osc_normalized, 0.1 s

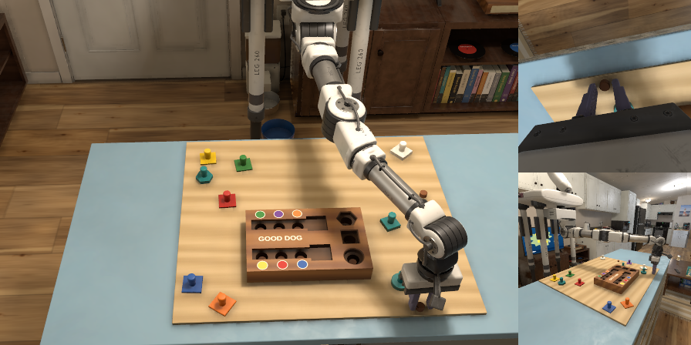R 933 175 31, 1 1 -100, 5 -100 -1, 28. Base. Camera 1589 -194 1093, -71 2 -71, 3 100 0

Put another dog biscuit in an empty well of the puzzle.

[0.000, 0.000, 0.000, 0.000, 0.000, 0.000, 0.49, 0.000, 0.000, 0.000]
